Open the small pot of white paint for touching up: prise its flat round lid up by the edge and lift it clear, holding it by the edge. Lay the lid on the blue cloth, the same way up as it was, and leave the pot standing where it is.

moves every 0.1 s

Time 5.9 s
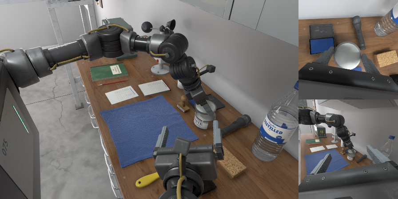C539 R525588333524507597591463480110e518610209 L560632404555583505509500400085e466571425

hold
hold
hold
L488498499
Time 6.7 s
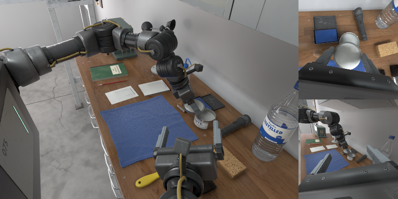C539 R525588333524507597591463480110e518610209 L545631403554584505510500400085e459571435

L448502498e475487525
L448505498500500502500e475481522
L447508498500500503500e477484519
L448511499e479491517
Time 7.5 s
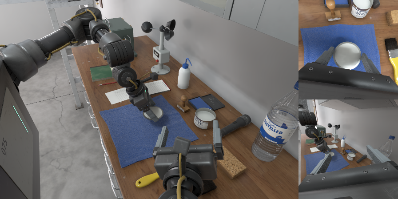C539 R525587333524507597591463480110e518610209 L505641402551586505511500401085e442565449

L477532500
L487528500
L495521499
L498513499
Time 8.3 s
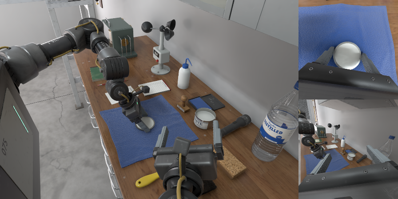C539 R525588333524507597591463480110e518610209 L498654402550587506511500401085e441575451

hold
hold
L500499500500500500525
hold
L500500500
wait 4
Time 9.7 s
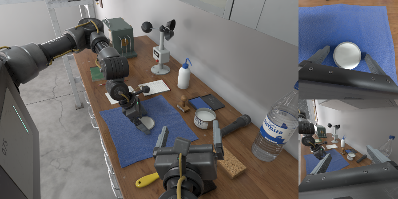C539 R525588333524507597591463480110e518610209 L498654402550587505511500401110e441574451

L497471500
L494457499e494462499
L492450499e491446495
L490448499e486445495
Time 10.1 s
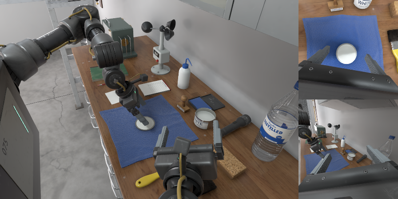C539 R525588333524507597591463480110e518610209 L496638402550587505511500401110e439560451

L489455499e485458496
L490466499e486468497
L493479500e490477497
L497491500e495488498
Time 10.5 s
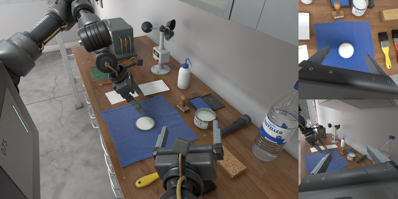C539 R525587333524507597591463480110e518610209 L492623401550586506511500401110e433545449

hold
hold
L500500500
hold
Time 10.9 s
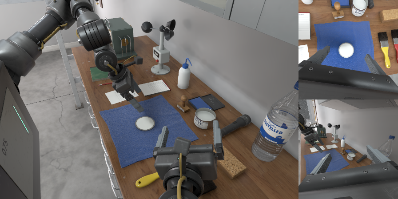C539 R525588333524507597591463480110e518610209 L492623401550587505511500401110e433544449

hold
hold
hold
hold
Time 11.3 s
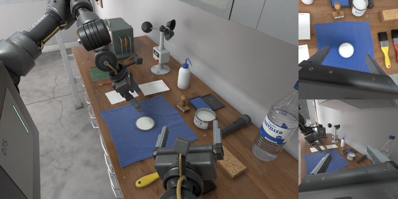C539 R525588333524507597591463480110e518610209 L492623401550587505511500401110e433544449

hold
hold
hold
hold
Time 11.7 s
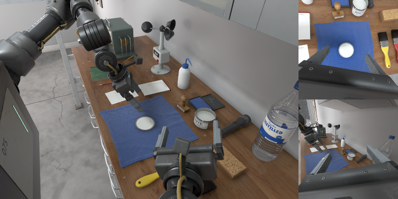C539 R525588333524507597591463480110e518610209 L492623401550587505511500401110e433544449

done
